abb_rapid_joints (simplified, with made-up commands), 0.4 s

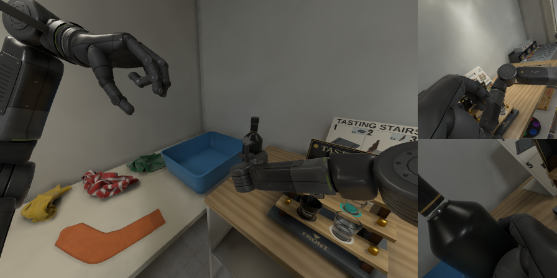R joints 118 3 -125 81 -144 75 19, 711 -8 131, 89 37 -26, 37 -93 -4, 65, tips 11 7 123, 20 86 125, 4 88 126, -13 92 121, -28 101 104. L joints 114 53 -46 86 143 -89 -2, 355 190 418, -21 -52 -83, -30 84 -45, 45, tips 15 -17 124, 24 -77 125, 6 -77 125, -10 -40 66, -22 -40 59. Torso joints 207. Base. Head 14 17. Camera 152 26 446, 88 24 -41, 25 -97 -3
T_ROB_R: MoveAbsJ [117.8,3.0,-125.4,81.2,-144.1,75.1,18.6], v10, fine, tool0;
T_ROB_R: g_MoveTo 65.1;
T_ROB_R: Set_thumb [11.5,6.8,123.3];
T_ROB_R: Set_index [19.7,86.2,124.8];
T_ROB_R: Set_middle [3.5,87.7,125.9];
T_ROB_R: Set_ring [-13.2,92.0,121.4];
T_ROB_R: Set_little [-28.1,101.4,103.9];
T_ROB_L: MoveAbsJ [113.7,52.8,-46.2,85.6,143.0,-88.8,-2.3], v10, fine, tool0;
T_ROB_L: g_MoveTo 45.2;
T_ROB_L: Set_thumb [15.1,-16.7,124.3];
T_ROB_L: Set_index [23.8,-76.9,125.4];
T_ROB_L: Set_middle [6.2,-76.8,125.2];
T_ROB_L: Set_ring [-9.9,-40.5,65.9];
T_ROB_L: Set_little [-21.5,-39.5,59.5];
Set_torso [207.3];
Set_base [0.0,0.0,0.0];
Set_head [14.3,17.2];

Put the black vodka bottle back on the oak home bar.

T_ROB_R: MoveAbsJ [117.8,3.1,-125.4,81.3,-144.0,75.0,18.5], v10, fine, tool0;
T_ROB_R: g_MoveTo 96.0;
T_ROB_R: Set_thumb [14.9,-12.8,122.5];
T_ROB_R: Set_index [20.8,102.0,124.9];
T_ROB_R: Set_middle [3.5,106.7,124.7];
T_ROB_R: Set_ring [-12.2,106.0,121.5];
T_ROB_R: Set_little [-28.0,103.8,102.4];
T_ROB_L: MoveAbsJ [113.8,52.7,-46.2,85.5,143.0,-88.8,-2.3], v10, fine, tool0;
T_ROB_L: Set_thumb [15.5,-16.9,124.4];
T_ROB_L: Set_index [23.6,-77.4,125.1];
T_ROB_L: Set_middle [6.3,-76.8,125.2];
T_ROB_L: Set_ring [-10.0,-40.5,65.7];
T_ROB_L: Set_little [-21.1,-39.5,59.3];
Set_base [-0.1,0.1,0.0];
